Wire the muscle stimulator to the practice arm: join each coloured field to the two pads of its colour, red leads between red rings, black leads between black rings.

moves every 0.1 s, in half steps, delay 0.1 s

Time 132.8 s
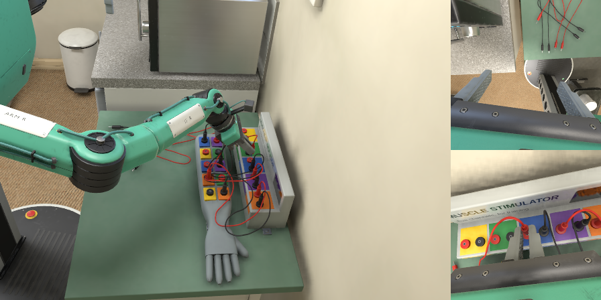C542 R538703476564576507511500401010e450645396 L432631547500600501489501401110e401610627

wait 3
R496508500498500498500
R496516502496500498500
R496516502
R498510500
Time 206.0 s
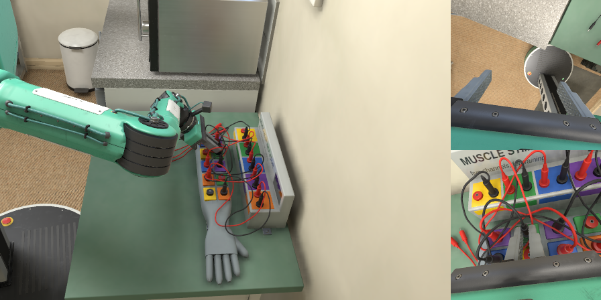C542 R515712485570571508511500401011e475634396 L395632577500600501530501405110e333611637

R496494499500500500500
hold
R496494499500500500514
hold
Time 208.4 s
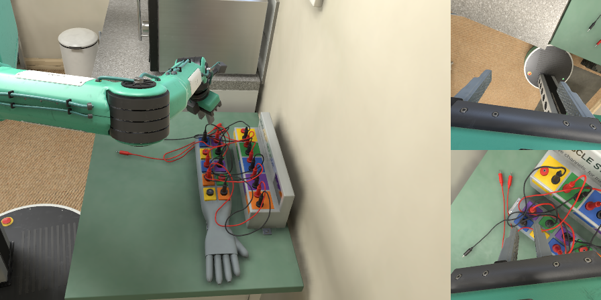C542 R504691494521593529582500443025e473609391 L394631577500600501530501405110e333611637

R502492529486464507500e512498550
R502496527484466507500
R502496527485466505500
R503498529483464504500
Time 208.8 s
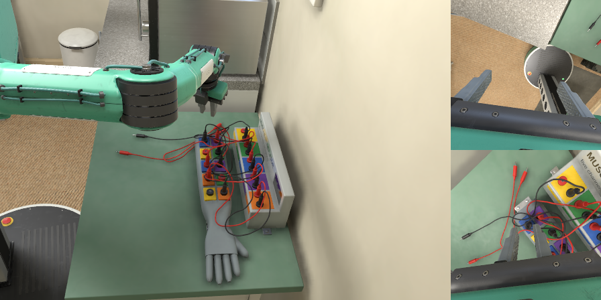C542 R505690501508597523594500466025e476608401 L394631577500600501530501405110e333610637

R504498527484464502500
R503498529484464502500
R504498527485466500500
R504500527483466500500e502498572
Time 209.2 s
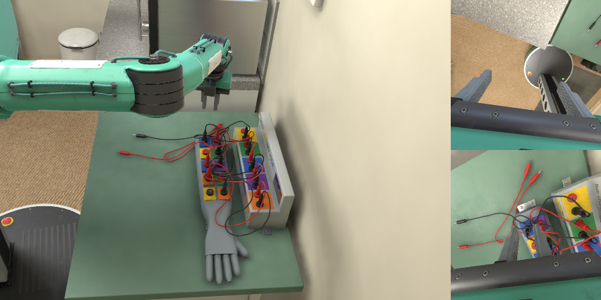C542 R506690507501599513600500491025e478610412 L394632577500600501530501405110e333610637

R506500528484466498500e500500571
R505500530484466498500e497502572
R504502527484466498500e496508569
R505502526483464495500
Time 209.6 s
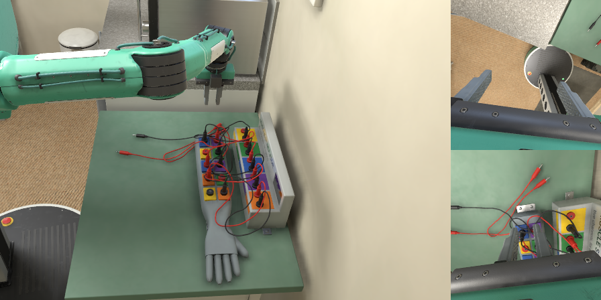C542 R507690513500600502599500513025e478610426 L394632577500600501530501405110e333610637

R504502527483464493500
R504504527486466492500
R504506527486466492500
R506510524486466492500
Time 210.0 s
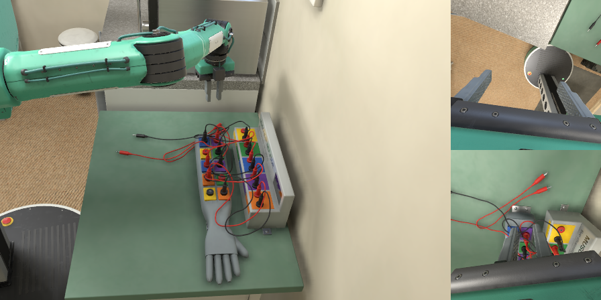C542 R508691520505599489591500541025e476611439 L394632577500600501530501405110e333610637

R504512523487466490500
R504516523487466490500e485506554
R503518520487464489500
R502522516488464487500
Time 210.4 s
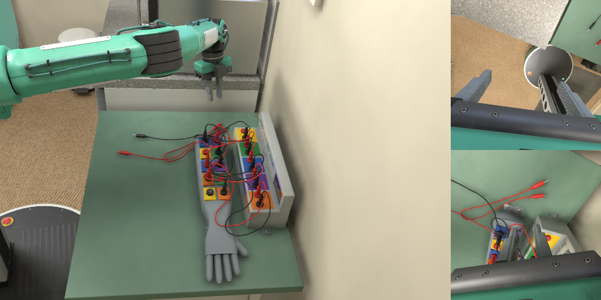C542 R510694525514597481578500562025e473612450 L394632577500600501530501405110e333610637

R501526509488464487500
R500528504488466487500
R499528502491466486500
R499528502493466486500
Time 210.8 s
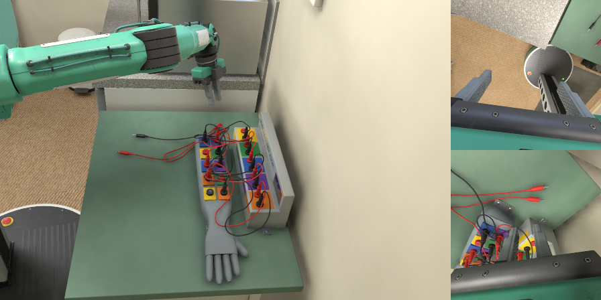C542 R510699528527594479562500578025e472614455 L394631577500600501530501405110e333610637

R502528501493466486500e496502511
R502528501493466484500
R503528499494464483500
R501530498495464485500
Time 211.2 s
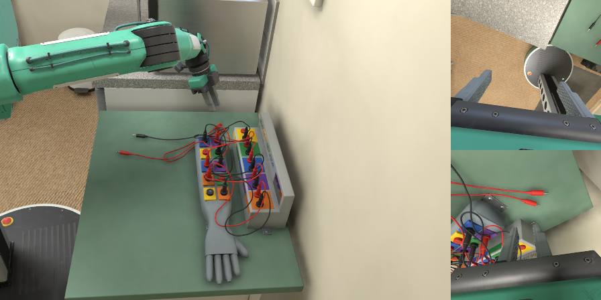C542 R511706529543588483538500593025e471614457 L394631577500600501530501405110e333610637

R503530499495466485500e504522495
R503528499496466483500e507528488
R503528499498466482500e509528484
R504528500500466483500e510532474
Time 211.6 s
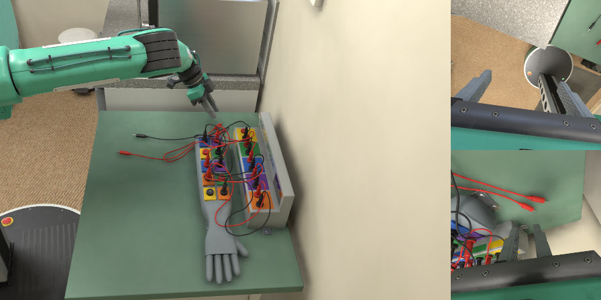C542 R511712529555583491516501599025e472617455 L394632577500600501530501405110e333611637

R504528500500466483500e511538472
R503524497501470486500e510542470
R503516499503476488500e509536473
Re505526483
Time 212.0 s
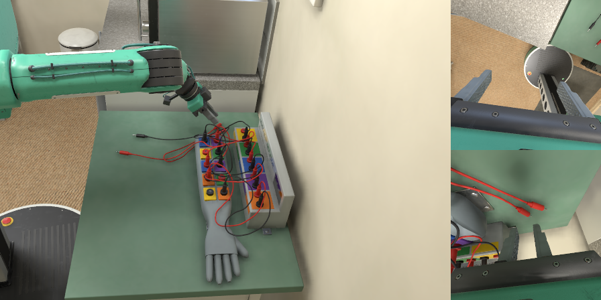C542 R513719529565576506490500600025e474623449 L394632577500600501530501405110e333610637

R499500497501496498500
R499498497
hold
R501502498
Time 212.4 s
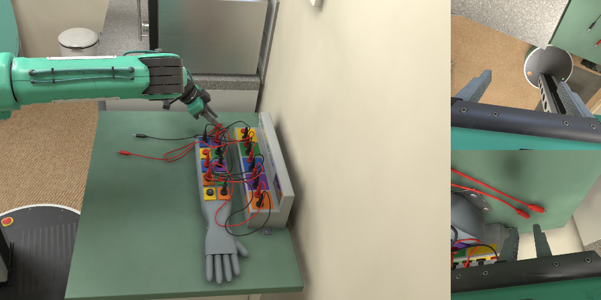C542 R513720529566574509487500599025e475626446 L394631577500600501530501405110e333611637

R512512496
R526524495500498500500
R532534495
R527538496501498498500
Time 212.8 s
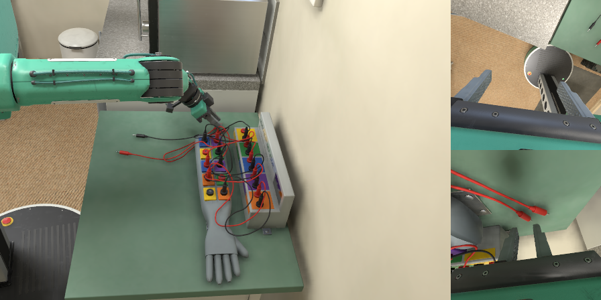C542 R516723529566575509486500599025e475628447 L394631577500600501530501405110e333611637

R518538498
R509530499
R503518499
hold
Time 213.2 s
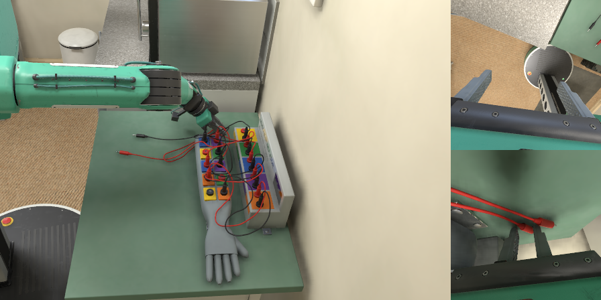C542 R520731529566574510485500599025e474635448 L394632577500600501530501405110e333611637

hold
hold
R499502497500500500475
hold
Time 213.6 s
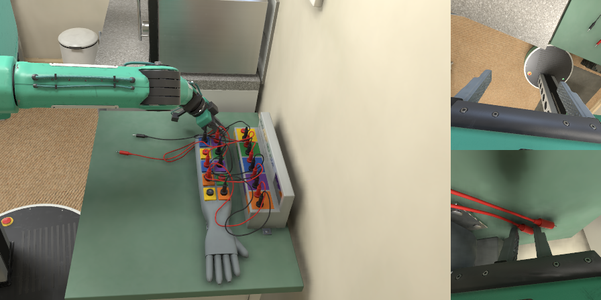C542 R520731529567574510485500599024e474635448 L394631577500600501530501405110e333611637

hold
hold
hold
hold
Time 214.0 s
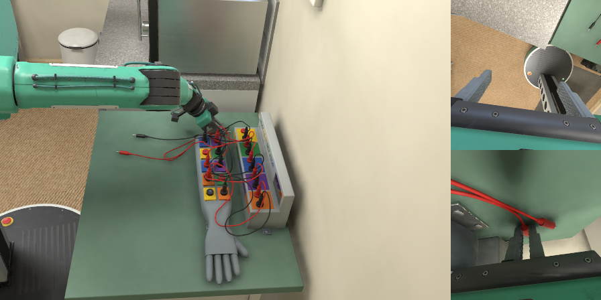C542 R520731528567574509485501599011e474635448 L394631577500600501530501405110e333611637

R499484502501508507500
R500468504500520511500
R500456506500528515500
R496456505500532517500
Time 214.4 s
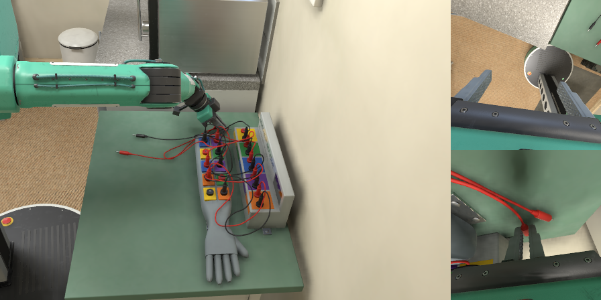C542 R520727529563577504494500600011e474634449 L395632577500600501530501405110e333611637

R500456504500534517500
R500458504502534518500
R500458504504536517500e491494529
R503458503504536517500e489490528
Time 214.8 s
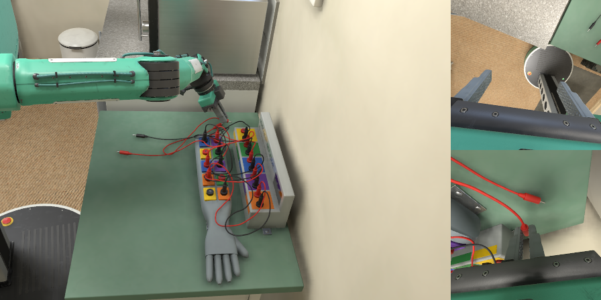C542 R520719531552585490519500598011e472632453 L394631577500600501530501405110e333611637

R502458505505534515500
R503458503507534516500
R503458503507536516500
R503458503507536516500
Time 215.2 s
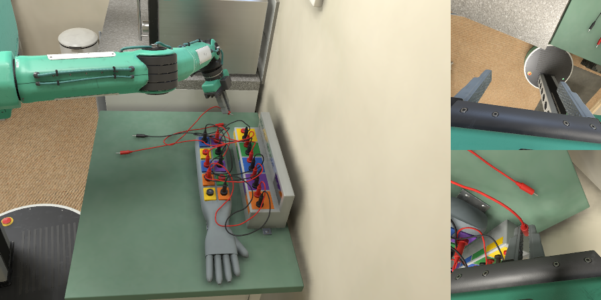C542 R521710532538591482543500590011e471630458 L394632577500600501530501405110e333610637

R504460501509534514500
R504460501512534513500
R503460497512534513500
R502458494512534513500
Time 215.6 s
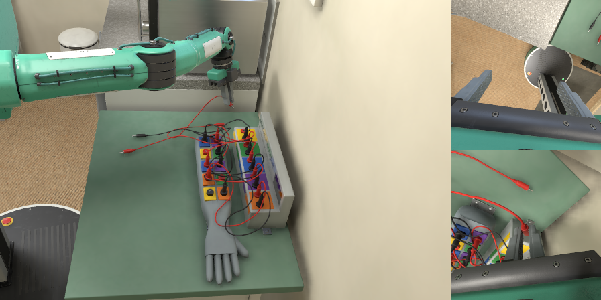C542 R522702533523595481565500576011e469629461 L394632577500600501530501405110e333610637

R502460490513534511500
R501462487513536511500
R496466483513536510500e509488484
R494468478513534510500e512482470
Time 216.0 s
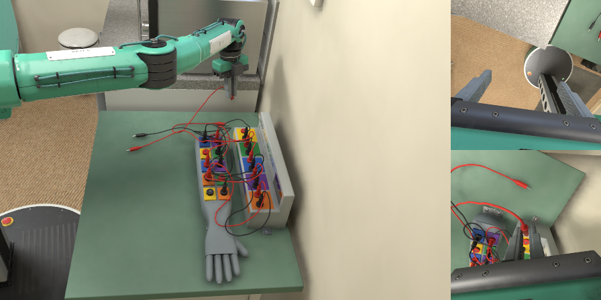C542 R523695532512598484580500560011e470627460 L394632577500600501530501405110e333610637

R494472472516534509500e519488458
R493476469516534509500
R490482466517536507500
R490484466517534507500
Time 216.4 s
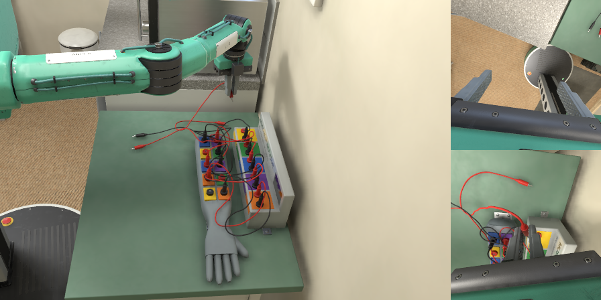C542 R521689527503600494594500535011e474624450 L394631577500600501530501405110e333610637

R491488464517534505500
R489492463517534505500
R487496463518536503500
R489494463519534501500
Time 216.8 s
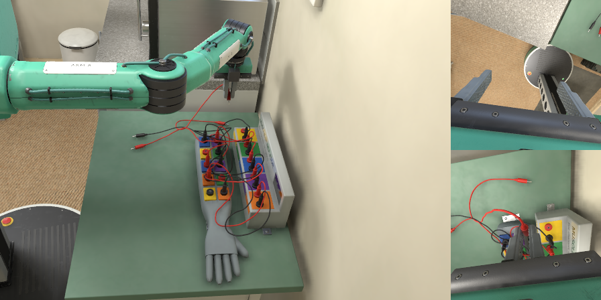C542 R520688520500600506599500510011e478624434 L394632577500600501530501405110e333610637

R489494463519534501500e504502424
R488494461517534500500
R488496461518534498500
R487496463518534498500
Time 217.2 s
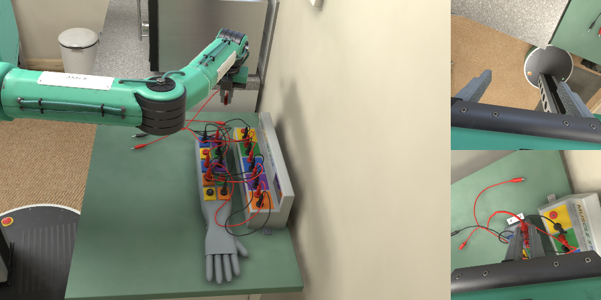C542 R518687513503598517599500488011e479625418 L394632577500600501530501405110e333611637

R486498460517536496500
R486496460517536496500
R485496462517534494500
R485496462516534493500
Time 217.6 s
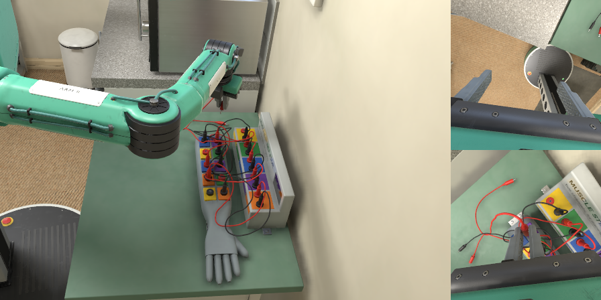C542 R515687505513595529592500460011e477626402 L394631577500600501530501405110e333611637

R483498461514534493500e485498440
R483498461514534493500e484500444
R485500462514534491500e484502448
R484502464515534489500
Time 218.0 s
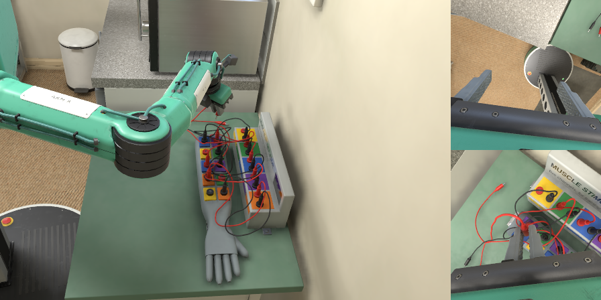C542 R512686497526590534579500439011e474626390 L395631577500600501530501405110e333611637

R482510463513534488500
R484510465511536487500
R483516467510536487500
R485520473510536487500
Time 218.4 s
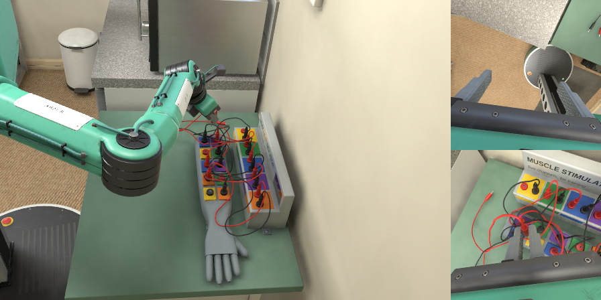C542 R509689490543584533561500421011e471629381 L394631577500600501530501405110e333611637

R486526475510536487500
R489528478510536487500
R491530484509534484500
R492532488507534483500
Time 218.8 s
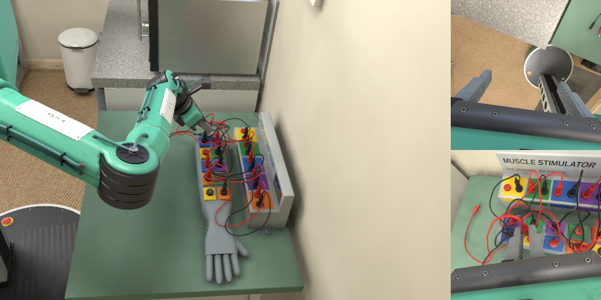C542 R506694485557578527542500409011e469636379 L394631577500600501530501405110e333611637

R492534493504536484500e507540537
R493534497504534484500e508538544
R494536498503526488500
R497538497501516492500
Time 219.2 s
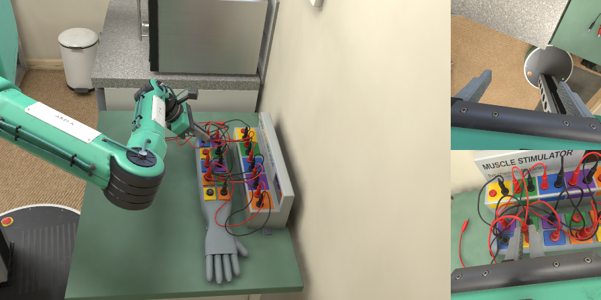C542 R505702484572568512516500401011e470644385 L394632577500600501530501405110e333610637

R499522497
hold
hold
hold
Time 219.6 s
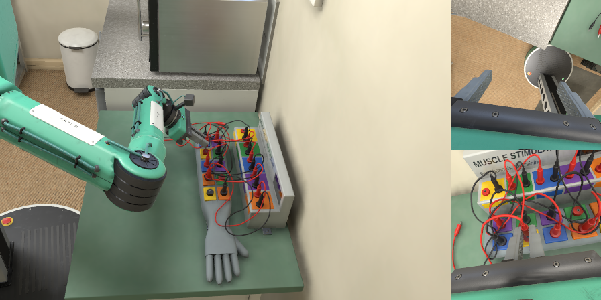C542 R505706484574567509511500401011e470649388 L394631577500600501530501405110e333611637

hold
R498504499499500497500
R499508502
R497510501499500497500
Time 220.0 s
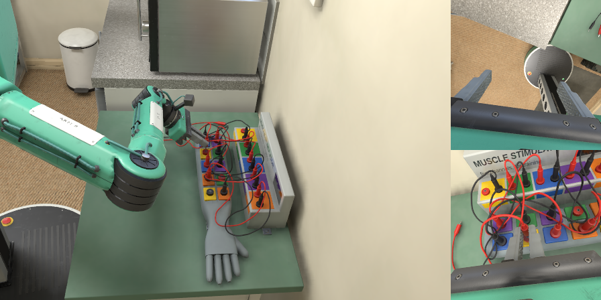C542 R505707484575566508511500401011e470649389 L394631577500600501530501405110e333611637

R498508499
R499512497
R499514497
hold
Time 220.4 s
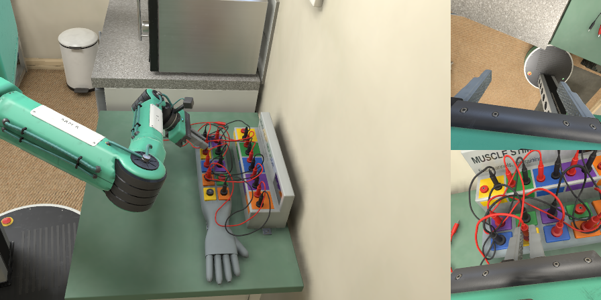C542 R505709484575565508511499401011e470650389 L394631577500600501530501405110e333611637

hold
hold
R498512499
R496522499e500506506
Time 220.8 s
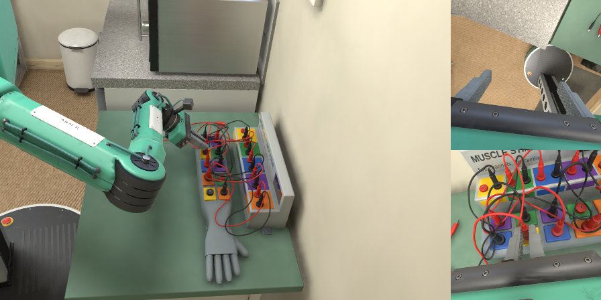C542 R505710484576565508511499401011e470651390 L394631577500600501530501405110e333611637

R496528499
R496530499
R497528497
hold
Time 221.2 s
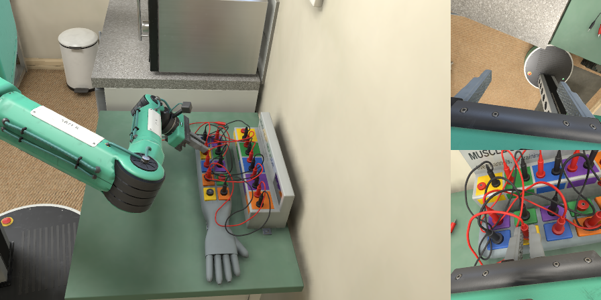C542 R505712484577563508511499401011e470652390 L394631577500600501530501405110e333610637

R497510497
R499496497
R498494499
R496494499
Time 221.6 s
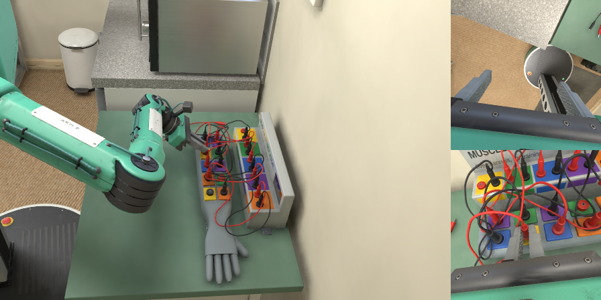C542 R505712484575565508512499401011e470652390 L395632577500600501530501405110e333611637

hold
hold
R496494499500500500514
hold
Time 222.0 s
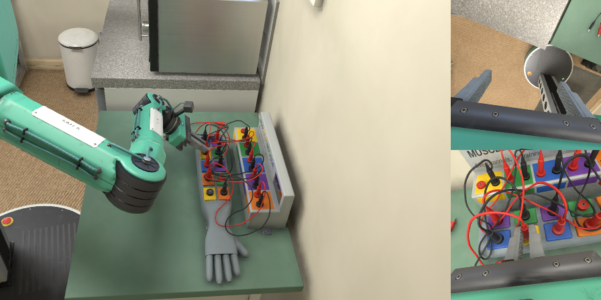C542 R505712484575566508511499401011e470652390 L395631577500600501530501405110e333611637

hold
hold
R497496497
R486478497501500503500
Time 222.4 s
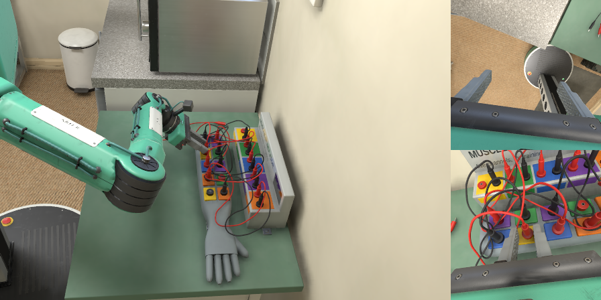C542 R505711484575566508512499401025e470652390 L394631577500600501530501405110e333610637

R472458495499498508500e506474491
R465452495498494521500e506462490
R465456497496492531500
R465460501494490536500
